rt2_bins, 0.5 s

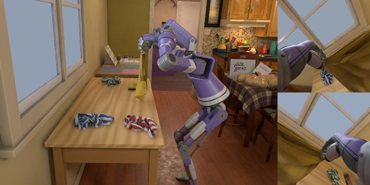R 456 -130 1240, 38 0 -92, 92 4 38, 0, tips 17 44 122, 22 58 125, 4 55 124, -13 53 121. L 454 131 1240, 38 0 -92, -92 3 -38, 0, tips 16 -42 123, 22 -58 126, 4 -57 125, -12 -52 122. Base. Camera 508 1755 1450, -2 -95 -30, -100 1 2

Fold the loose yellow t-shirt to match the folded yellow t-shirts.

0 125 128 127 128 129 128 255 128 128 128 128 128 128 128 128 128 128 128 128 126 128 127 128 129 128 255 128 128 128 128 128 128 128 128 128 128 128 128 128 128 128
